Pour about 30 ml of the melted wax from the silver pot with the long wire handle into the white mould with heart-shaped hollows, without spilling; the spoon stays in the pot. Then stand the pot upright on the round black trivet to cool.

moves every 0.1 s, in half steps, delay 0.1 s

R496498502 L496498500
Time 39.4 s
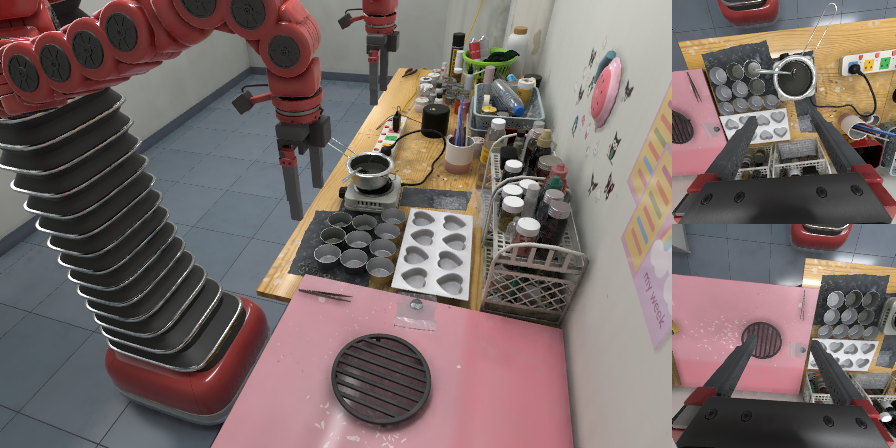C538 R483595390500600500532500595080e434530397 L520595494500600500533500595080e477530519

R494498496500502500500 L498500500496500500500
R490498486500504500500 L500500498488500498500
R485498472500506500500 L504502496476502497500
R479498460500508500500 L508502494466502495500
R473498455500510500500 L512502496460502493500
R469498451500512500500 L512502498458500491500
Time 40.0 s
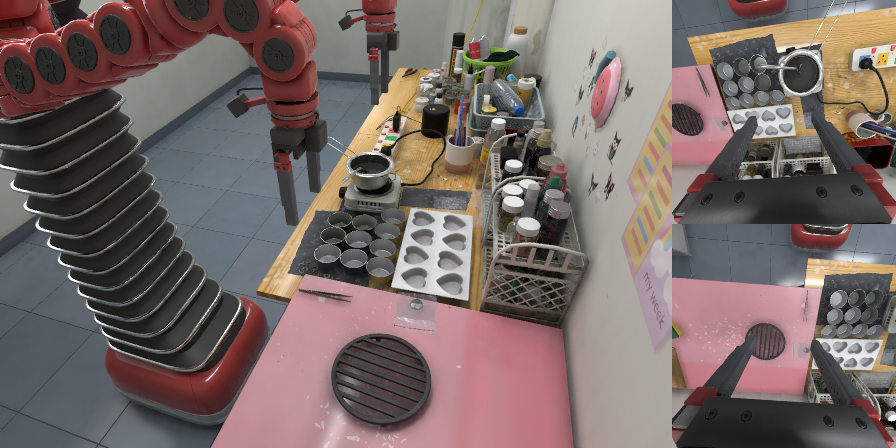C538 R481595386500600500535500594080e433530395 L521596493501599489533510594080e477535524

R469498449500512500500 L512504500456500489500
R469498451500512500500 L514500502456500485500
R467498451500512500500 L516500508458498483500e470522591
R465498451500512500500 L516500512460498481500
R463496451500512500500 L512502520462496481500e458538575
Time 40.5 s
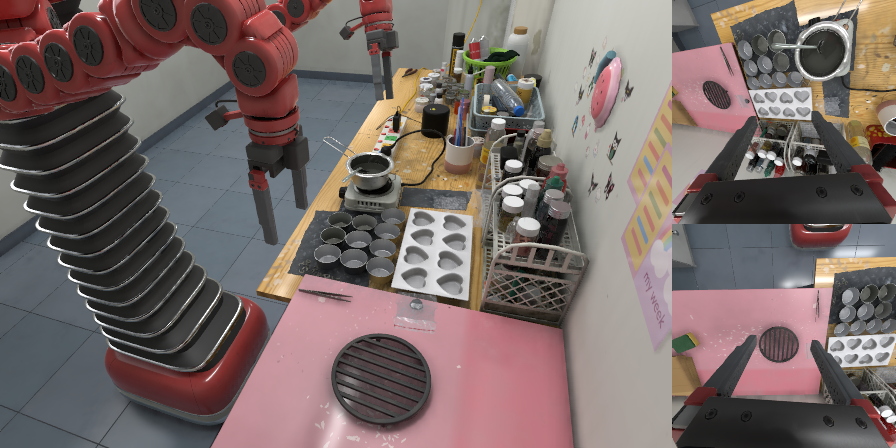C538 R475595375500600500543500590080e428531388 L525596493510590458536536586080e474551537

R463496453498512500500 L513502526460494477500e459592537
R463498453498512500500 L515500528461492473500e460612505
R465500453500512500500 L517504532465490473500e462614481
R463500455500512500500 L513506538469490471500e465608469
R461498455500512500500 L509510546473488469500e467602467
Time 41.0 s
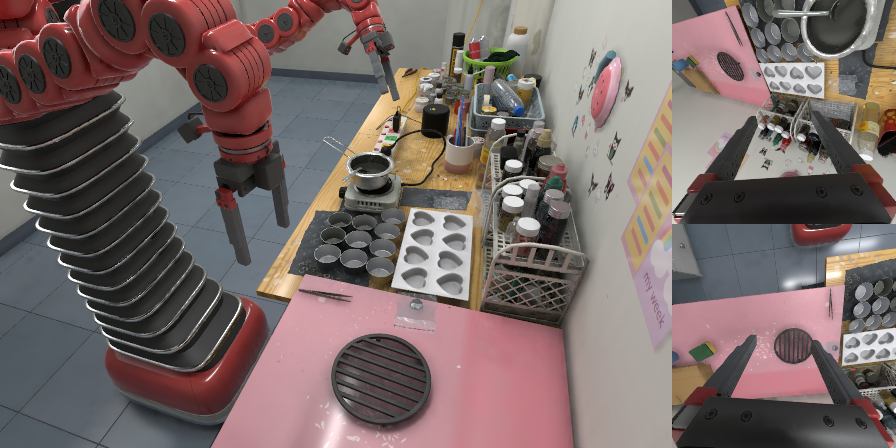C538 R468595364500600500551500586080e422532382 L528597498526572436540552575080e465567546

R459498457500512500500 L501518552479488464500
R459498457500512500500 L495522558483488462500
R459498457500512500500 L487526560491490460500
R459498457500512500500e473494475 L481530562497490458500
R459498459500512500500 L471532561505492458500
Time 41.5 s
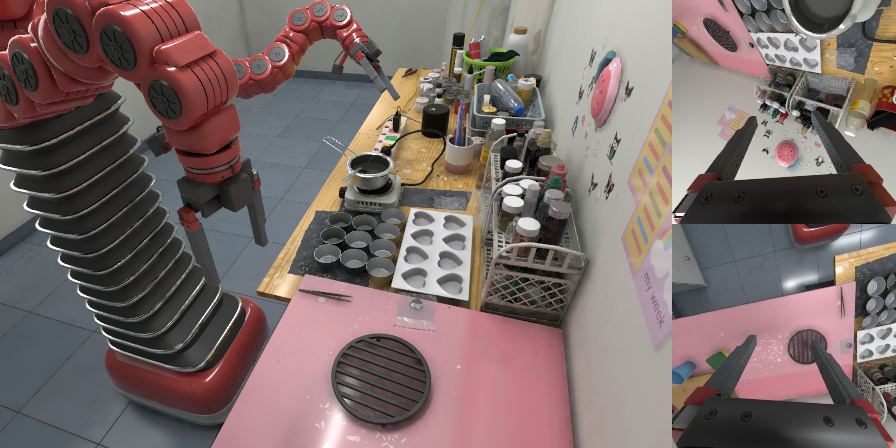C538 R460595355500600500559500581080e416533376 L529600510549551429547553571080e456587540

R457498459500512500500 L461538561513494458500
R455498461500512500500 L449540553519500462500
R455498461500512500500 L443546545525506463500e442574515
R455498461500510500500 L435548535529514469500e441578537
R455498461500512500500 L431548526533520475500e439576555
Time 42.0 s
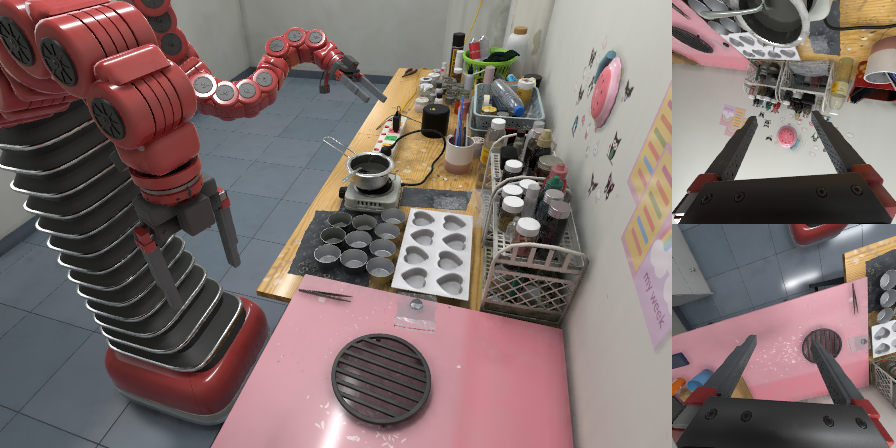C538 R451595346500600500566500575080e410533371 L520609522565540435557531576080e443603538

R455498465498512500500 L424548514534526481500e439564565
R453496465498512500500 L422548504532532487500e444550571
R457496469498510500500 L426542500526532491500e451536569
R461496473500508500500 L438534497520528496500e463522561
R476498485500506500500 L458520499514520500500e479508544
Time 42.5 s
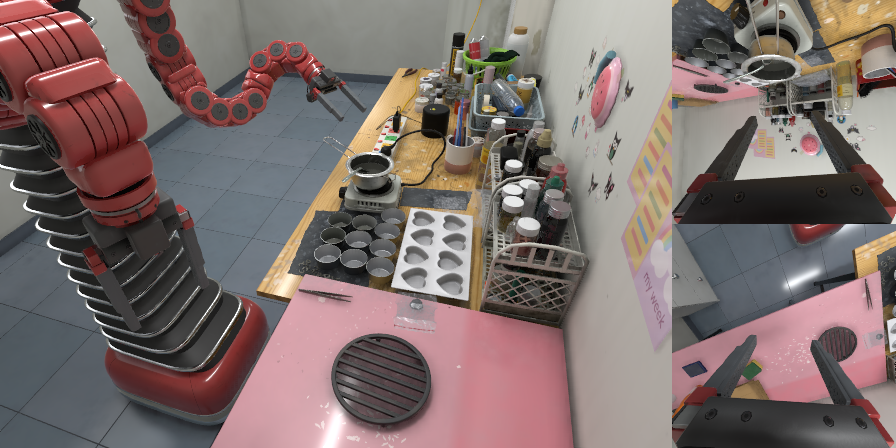C538 R442595337500600500572500569080e403534366 L504620526560546434572504569080e429617550

R486498492 L478510498
hold
L498498502500502500500
hold
hold
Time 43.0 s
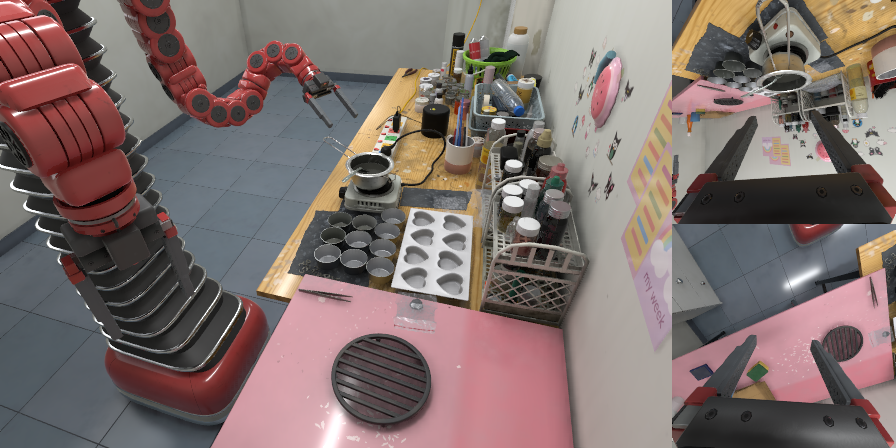C538 R439595335500600500574500567080e400534365 L499624525554550432578500562080e426618555

hold
hold
R496496504 L498496502
hold
hold
R498496502
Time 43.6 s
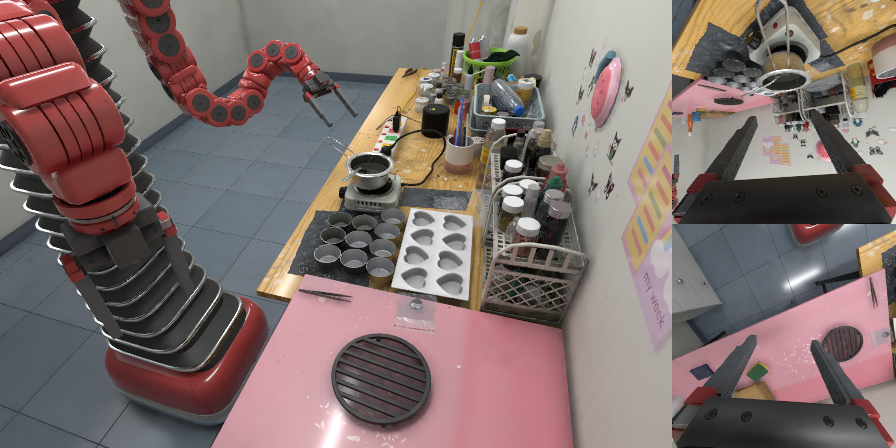C538 R438595335500600500574500567080e400534365 L499623525554550432578500562080e426618556

hold
hold
L498520506500500500496e486512512
L496542508500500500493e472522523
L496568510e459532531
L498582508500500500496e457532529
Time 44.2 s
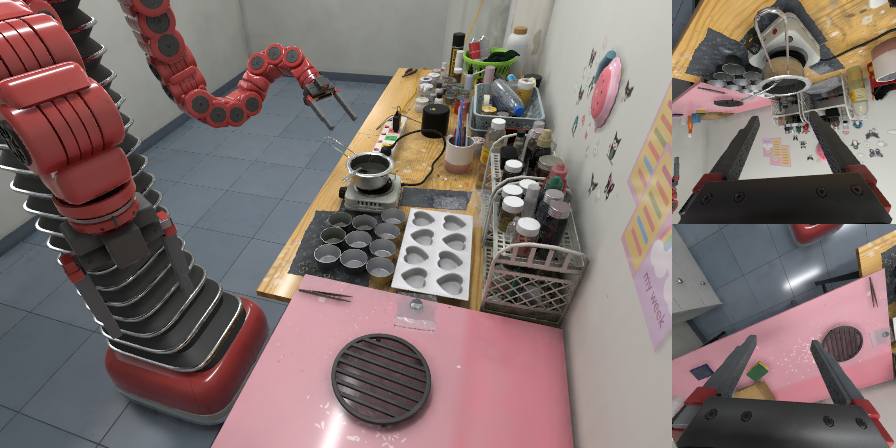C538 R438595335500600500574500567080e400533365 L499627526554550432578500562073e425619557

L504590502e466532515
L510588494500500498497
L516578484
L518564478500500500496
L518544478
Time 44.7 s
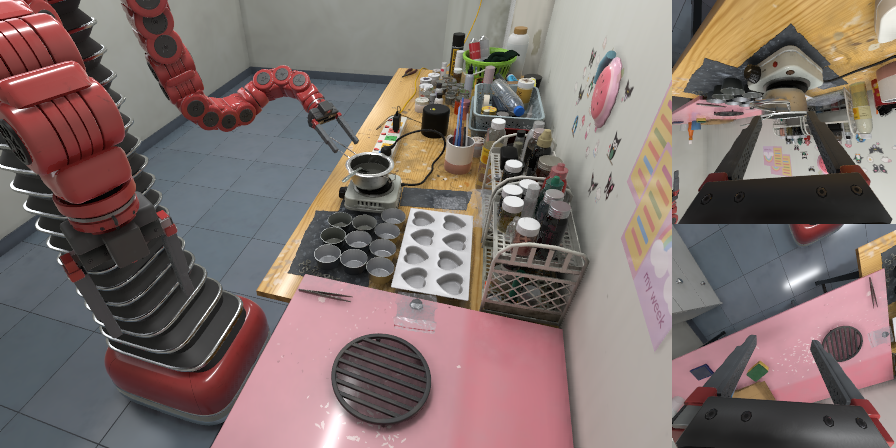C538 R438595335500600500574500567080e400533365 L501645525553550432579500561062e419626560

L514530480
L508514488
hold
hold
L498500500500498500460
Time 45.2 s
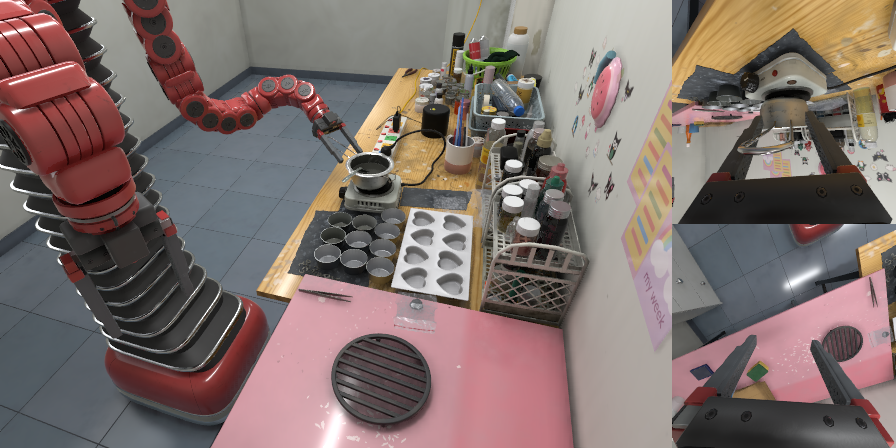C538 R438595335500600500574500567080e400533365 L503651522553550432579500562062e420628557

L498498500500498500460
L498498500500500500460
L498498502500500500460
L500498502500500500460
L500498502500500500468
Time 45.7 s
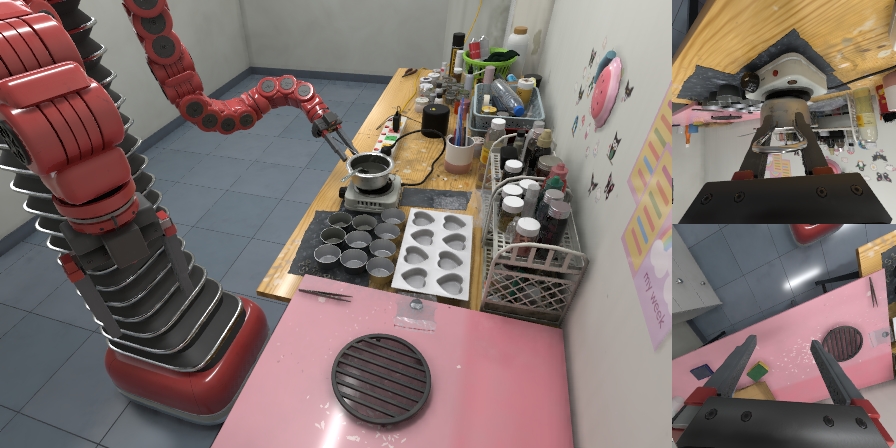C538 R438595335500600500574500567080e400533365 L503651521554550432578500562032e420628557

hold
hold
L498494502
L498488502498500498500
L498478502
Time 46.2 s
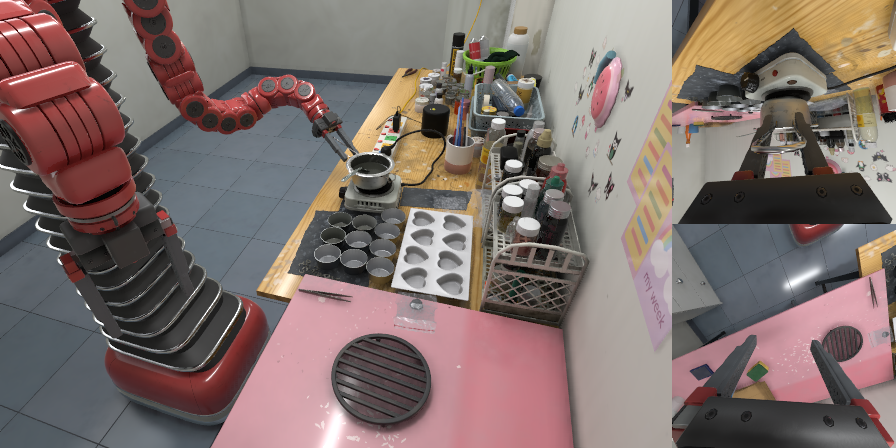C538 R438595335500600500574500567080e400533365 L503651522553550432579500562031e420628557

L500468500496500496500
L500464500
L498468500
L498478502
hold
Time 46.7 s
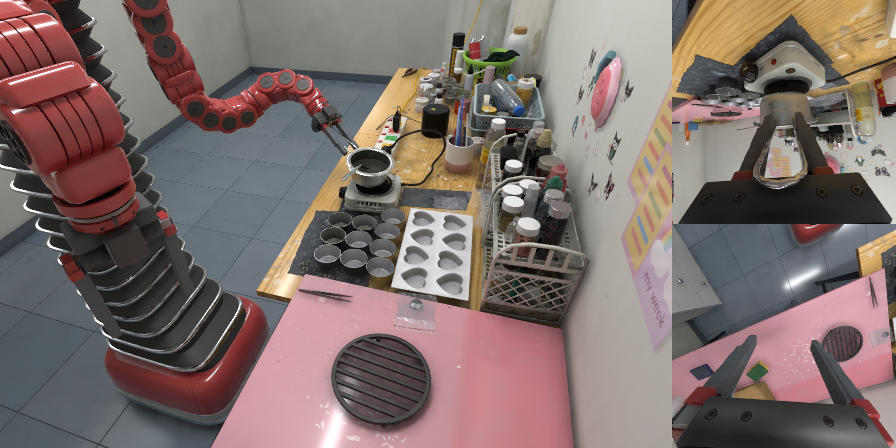C538 R438595335500600500574500567080e400533365 L503645522554550432578500562031e420626557

hold
hold
hold
hold
L498494500496500498500
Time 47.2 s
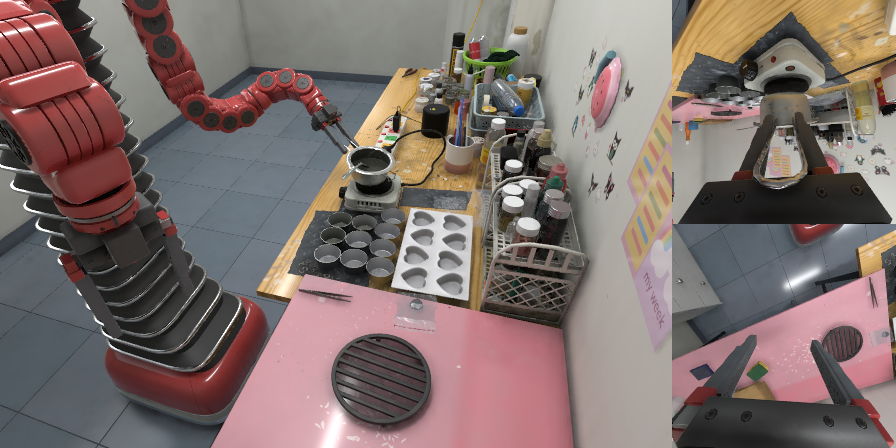C538 R438595335500600500574500567080e400533365 L504645522554549432579500562031e421626558

hold
L496496500
L496496500
hold
hold
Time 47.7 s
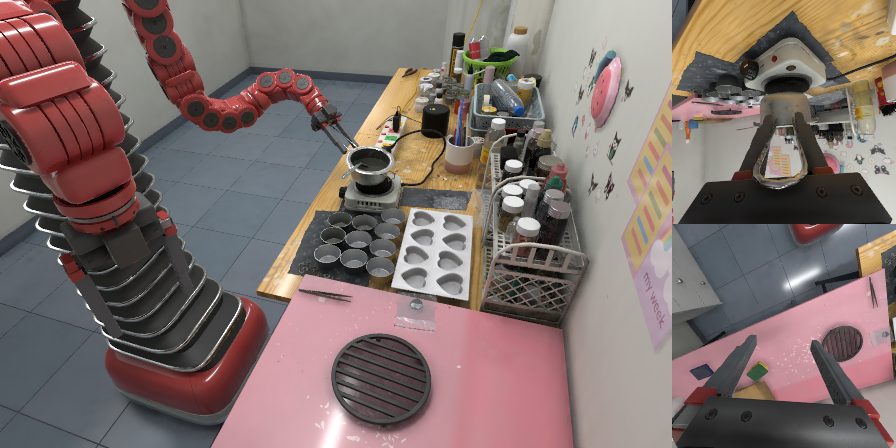C538 R438595335500600500574500567080e400533365 L503645521554549431578500562031e420626557

hold
hold
hold
hold
hold
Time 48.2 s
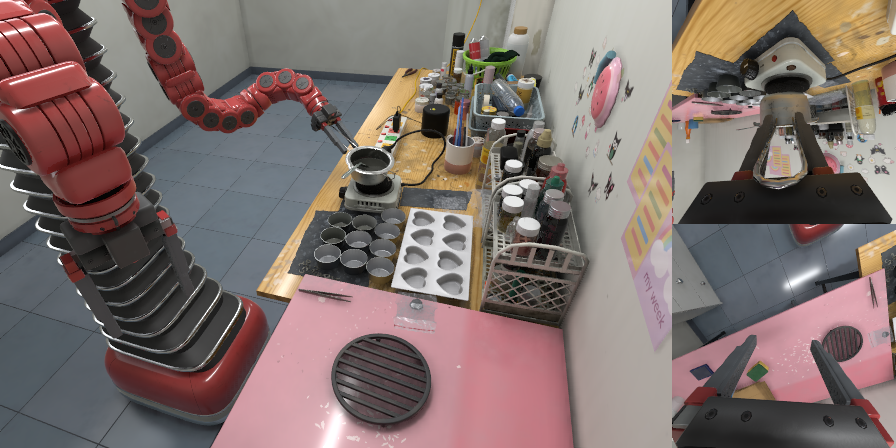C538 R438595335500600500574500567080e400533365 L503645521554549431579500562031e420626557

hold
hold
hold
hold
hold
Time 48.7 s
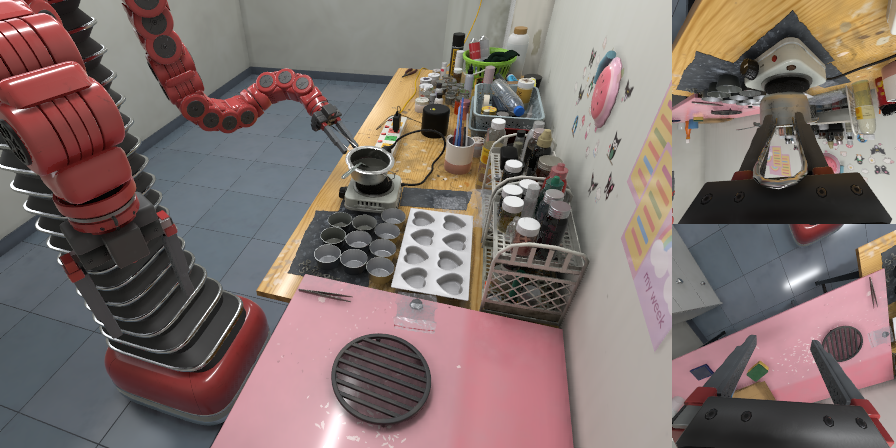C538 R438595335500600500574500567080e400533365 L503645521554549431579500562031e420626557

hold
hold
hold
hold
hold
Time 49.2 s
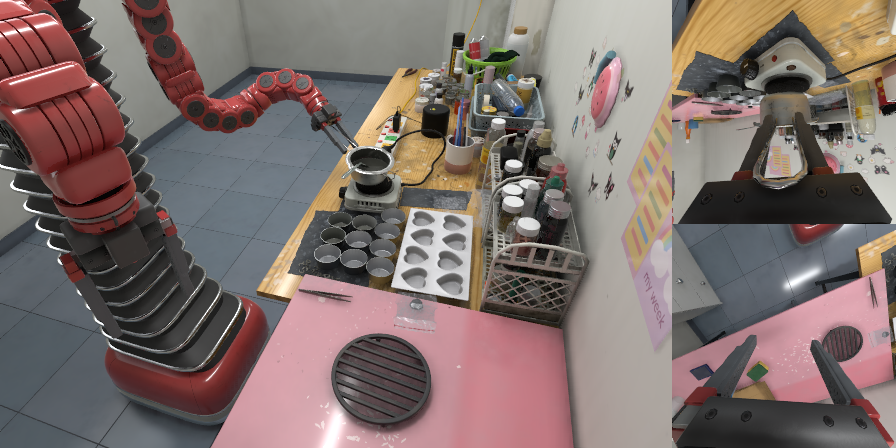C538 R438595335500600500574500567080e400533365 L503645521554549431579500562031e420626557

hold
hold
hold
hold
hold
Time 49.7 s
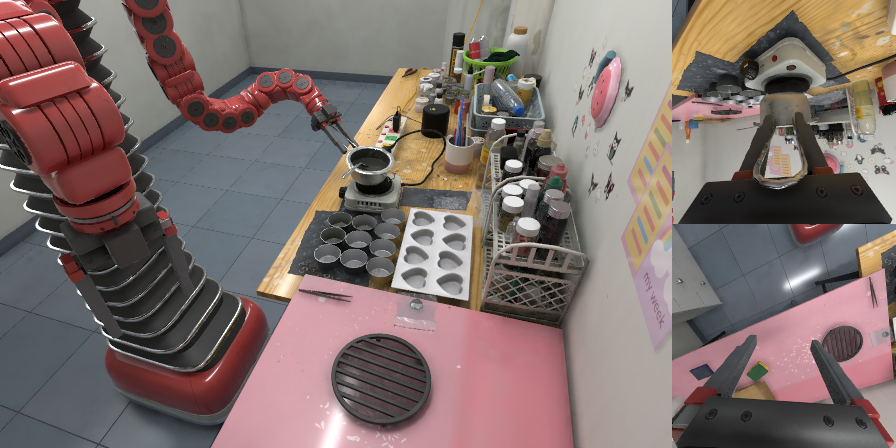C538 R438595335500600500574500567080e400533365 L503645521554549431579500562031e420626557

hold
hold
hold
hold
hold
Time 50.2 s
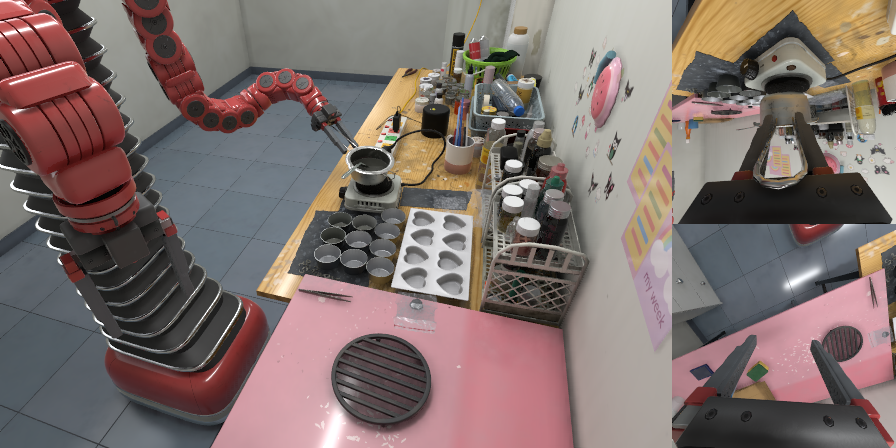C538 R438595335500600500574500567080e400533365 L503645521554549431579500562031e420626557

hold
hold
hold
hold
hold
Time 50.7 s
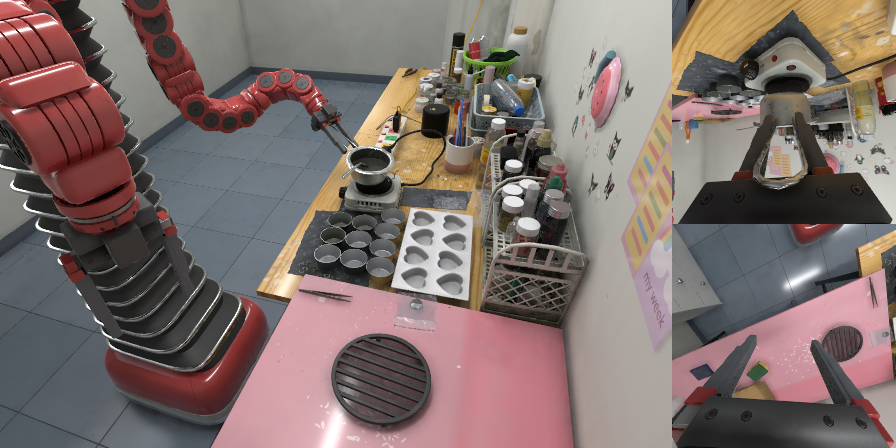C538 R438595335500600500574500567080e400533365 L503645521554549431579500562031e420626557

hold
hold
hold
hold
hold
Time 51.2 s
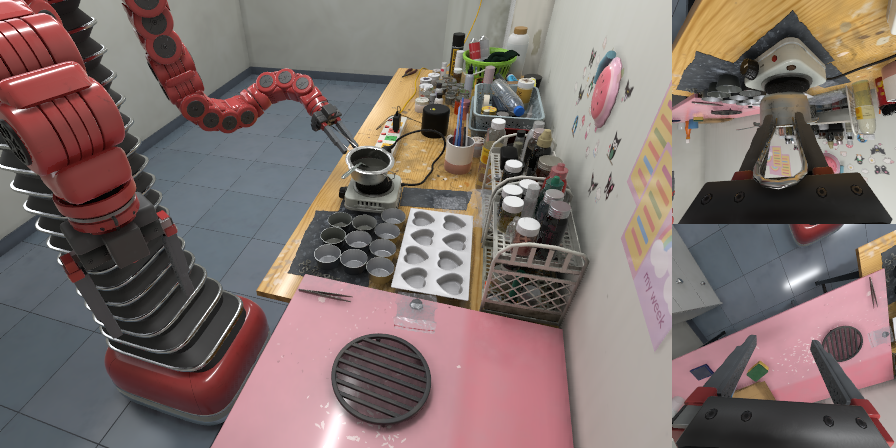C538 R438595335500600500574500567080e400533365 L503645521554549431579500562031e420626557

hold
hold
hold
hold
hold
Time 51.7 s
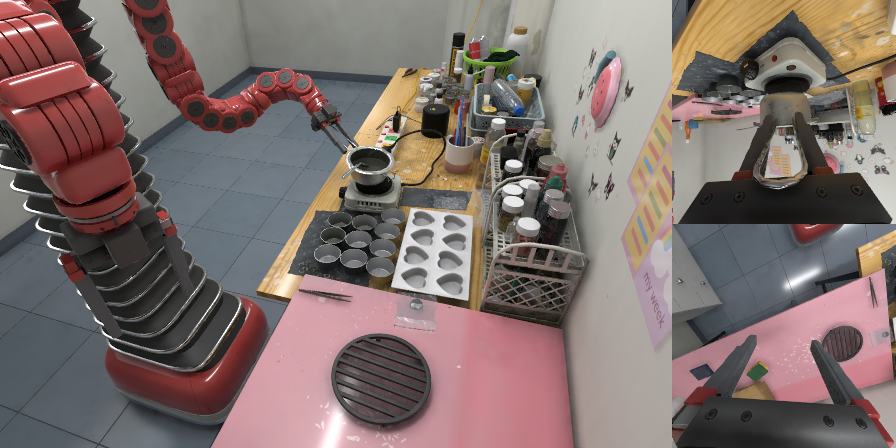C538 R438595335500600500574500567080e400533365 L503645521554549431579500562031e420626557

hold
hold
hold
hold
hold
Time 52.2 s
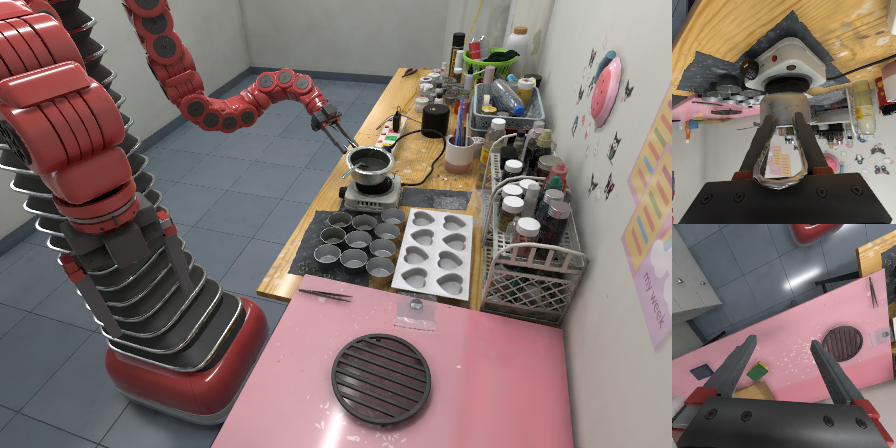C538 R438595335500600500574500567080e400533365 L503645521554549431579500562031e420626557

hold
hold
hold
hold
hold
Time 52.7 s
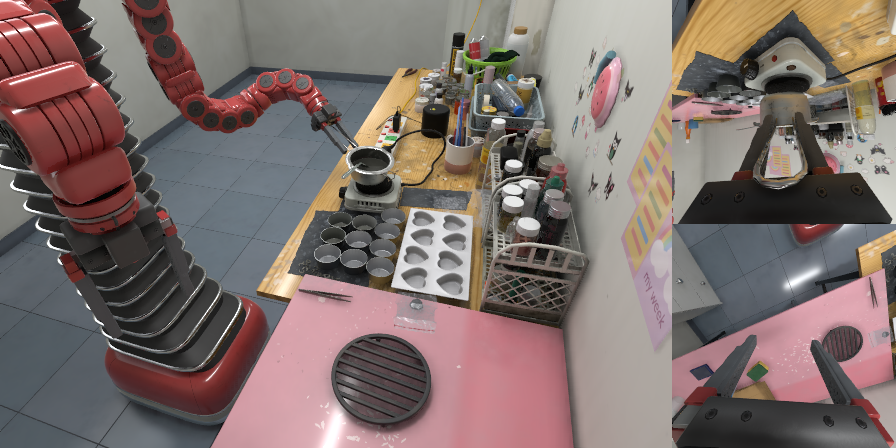C538 R438595335500600500574500567080e400533365 L503645521554549431579500562031e420626557

hold
hold
hold
hold
hold
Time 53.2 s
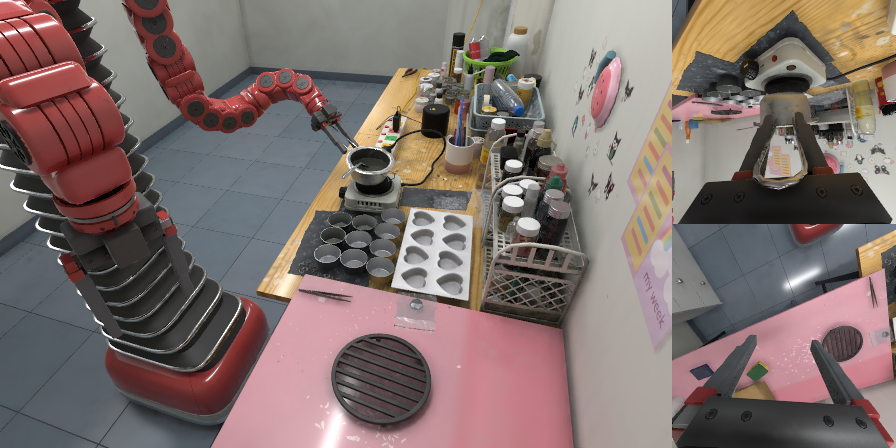C538 R438595335500600500574500567080e400533365 L503645521554549431579500562031e420626557

hold
hold
hold
hold
hold
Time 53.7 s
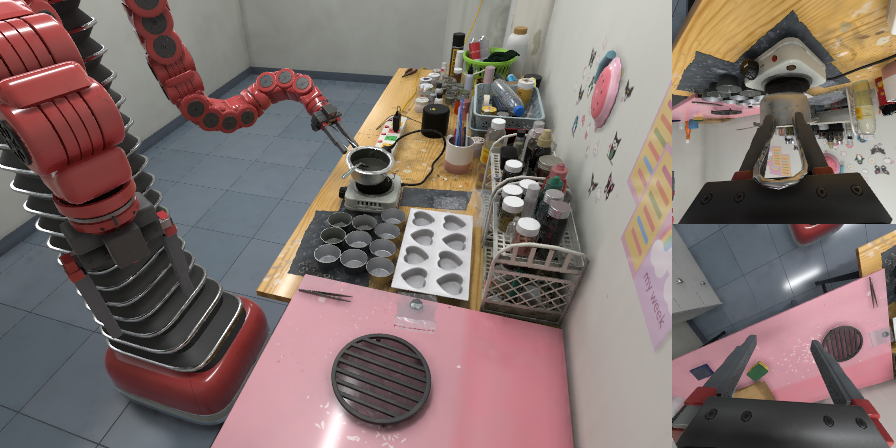C538 R438595335500600500574500567080e400533365 L503645521554549431579500562031e420626557

hold
hold
hold
hold
hold
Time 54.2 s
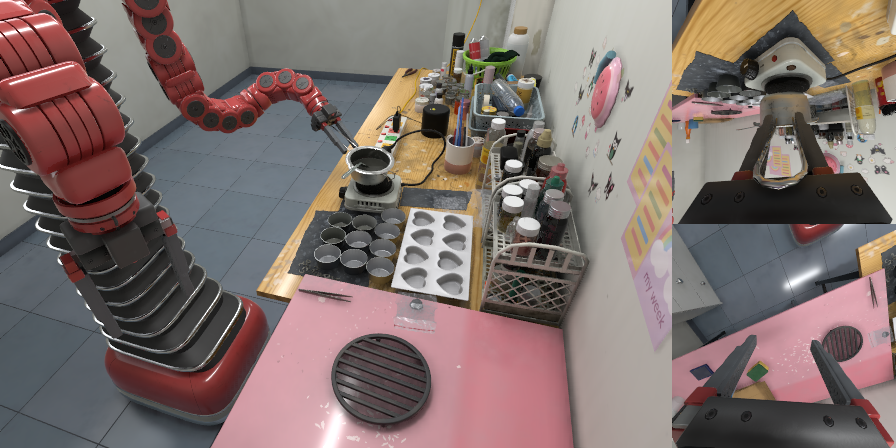C538 R438595335500600500574500567080e400533365 L503645521554549431579500562031e420626557

hold
hold
hold
hold
hold
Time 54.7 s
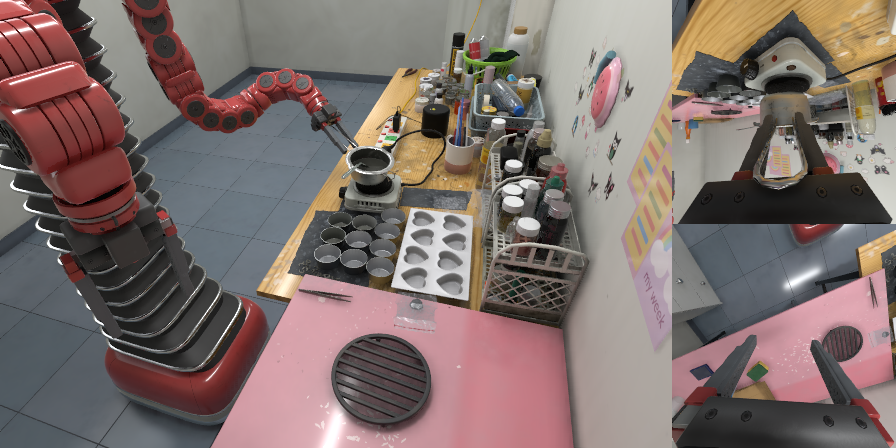C538 R438595335500600500574500567080e400533365 L503645521554549431579500562031e420626557

hold
hold
hold
hold
hold
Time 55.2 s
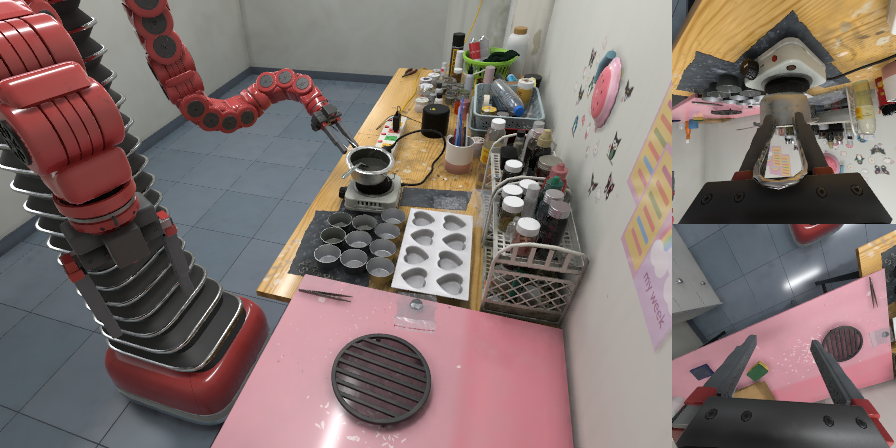C538 R438595335500600500574500567080e400533365 L503645521554549431579500562031e420626557

hold
hold
hold
hold
hold
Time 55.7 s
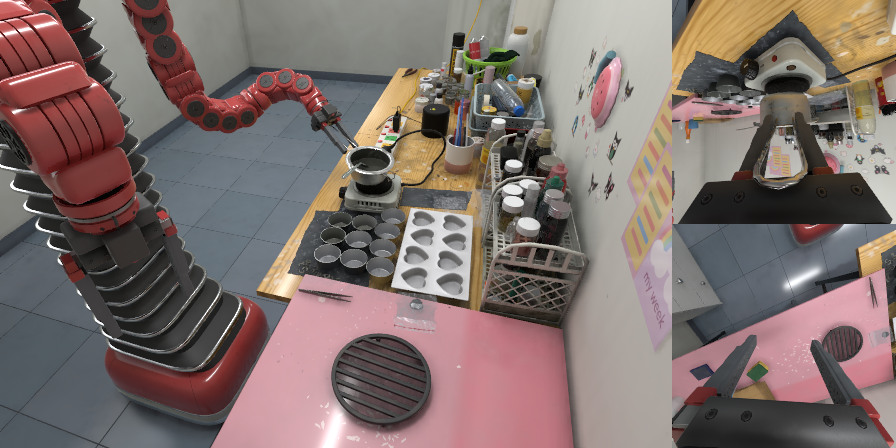C538 R438595335500600500574500567080e400533365 L503645521554549431579500562031e420626557

hold
hold
hold
hold
hold
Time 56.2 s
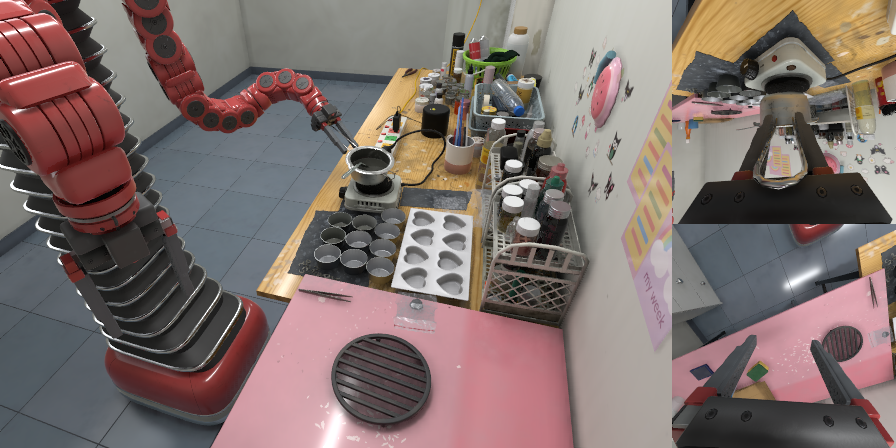C538 R438595335500600500574500567080e400533365 L503645521554549431579500562031e420626557

hold
hold
hold
hold
hold
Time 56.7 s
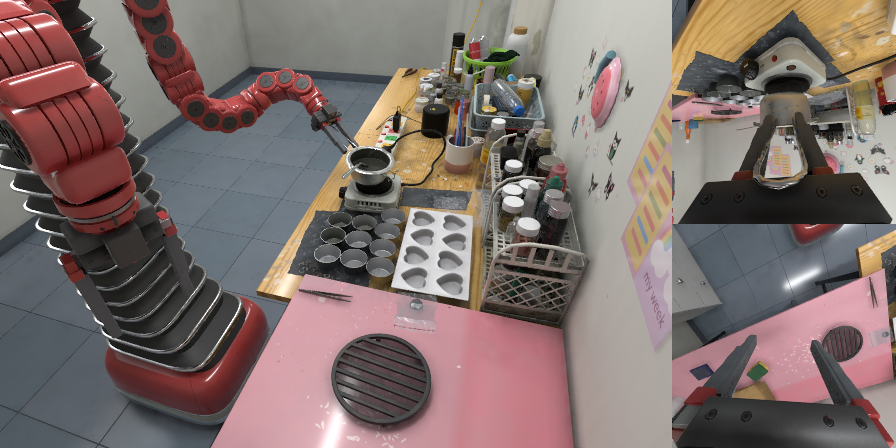C538 R438595335500600500574500567080e400533365 L503645521554549431579500562031e420626557

hold
hold
hold
hold
hold
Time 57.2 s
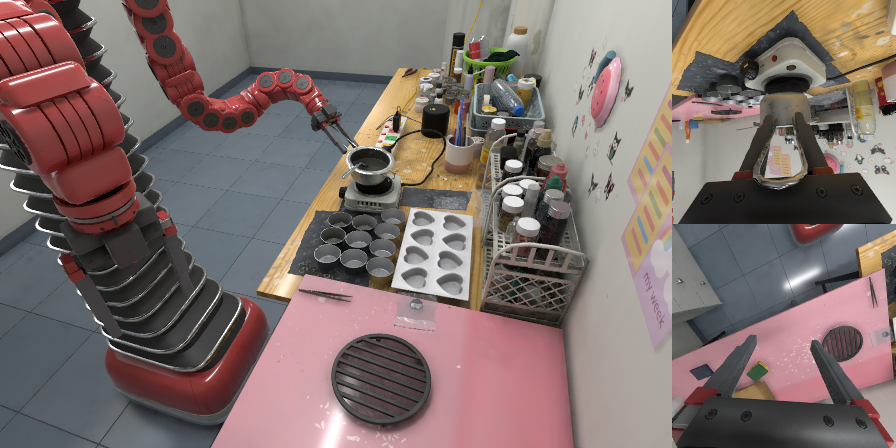C538 R438595335500600500574500567080e400533365 L503645521554549431579500562031e420626557

hold
hold
hold
hold
hold
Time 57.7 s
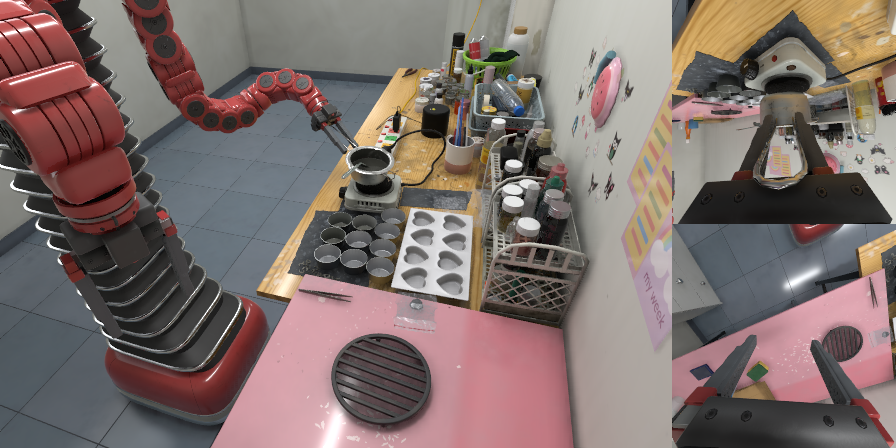C538 R438595335500600500574500567080e400533365 L503645521554549431579500562031e420626557

hold
hold
hold
hold
hold
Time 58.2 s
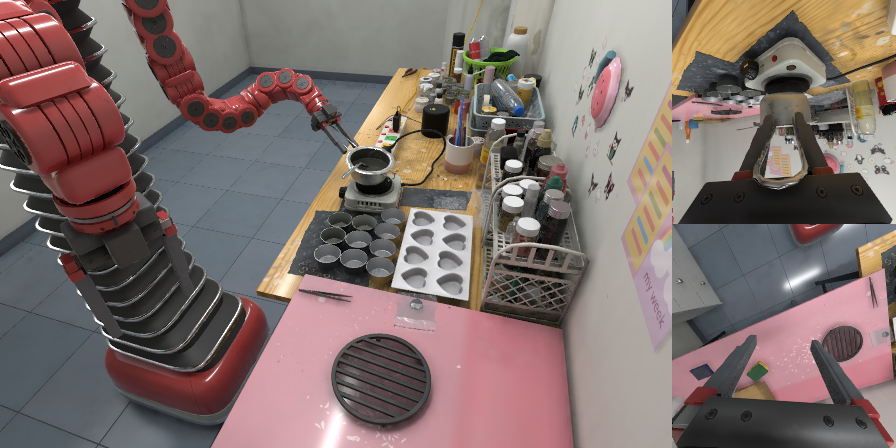C538 R438595335500600500574500567080e400533365 L503645521554549431579500562031e420626557

hold
hold
hold
hold
hold
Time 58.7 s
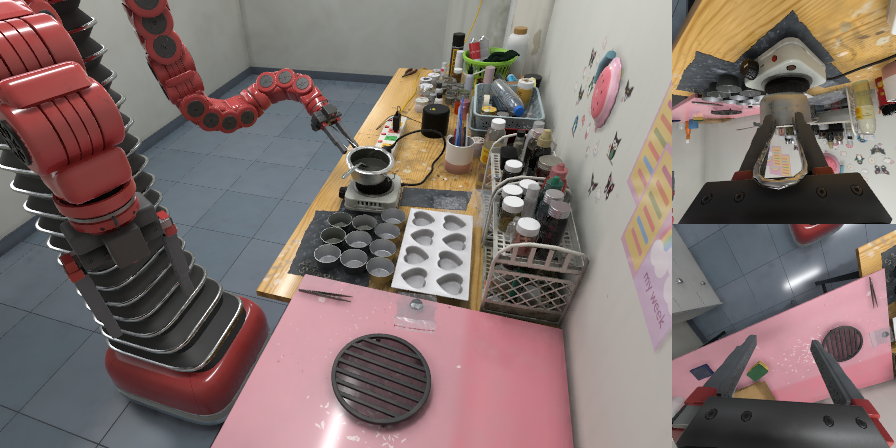C538 R438595335500600500574500567080e400533365 L503645521554549431579500562031e420626557

hold
hold
hold
hold
hold
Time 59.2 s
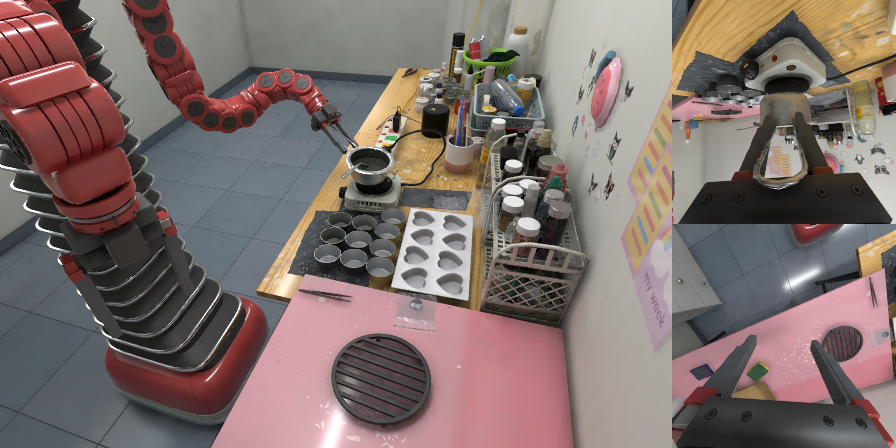C538 R438595335500600500574500567080e400533365 L503645521554549431579500562031e420626557

hold
hold
hold
hold
hold
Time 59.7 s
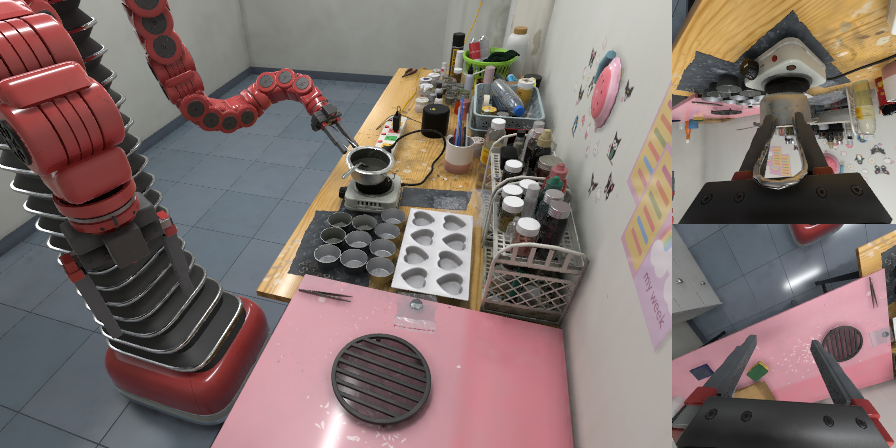C538 R438595335500600500574500567080e400533365 L503645521554549431579500562031e420626557

hold
hold
hold
hold
hold
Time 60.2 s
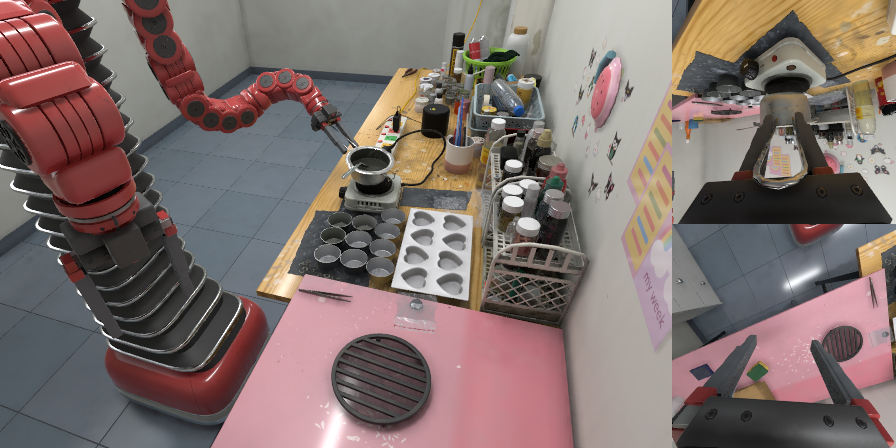C538 R438595335500600500574500567080e400533365 L503645521554549431579500562031e420626557

hold
hold
hold
hold
hold
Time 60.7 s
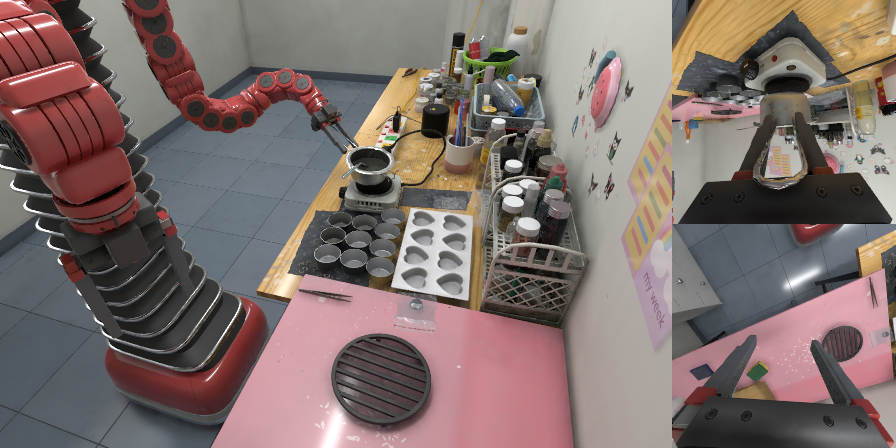C538 R438595335500600500574500567080e400533365 L503645521554549431579500562031e420626557

hold
hold
hold
hold
hold
